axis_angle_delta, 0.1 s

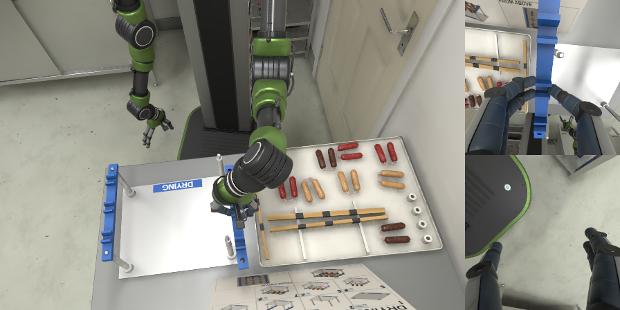R 146 -272 482, 14 -10 -99, 81 -57 17, 126, tips 0 -75 146, 12 74 147, -12 74 147. L 658 189 1008, 0 0 -100, 25 -97 0, 17, tips 0 17 145, 12 -17 146, -12 -16 146. Base. Camera 959 277 1820, -49 -13 -87, -15 99 -6

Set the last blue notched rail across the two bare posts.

right position: 0.0 0.0 0.0; rotation: 0.29 -0.96 0.02 0.1; thumb: 0.0 0.0 0.0; index: 0.0 0.0 0.0; middle: 0.0 0.0 0.0
left position: -0.7 -0.6 0.0; gripper: 0.2; thumb: 0.0 -1.5 -0.6; index: 0.0 1.2 -0.4; middle: 0.0 1.2 -0.4
base: 0.0 0.0 0.0
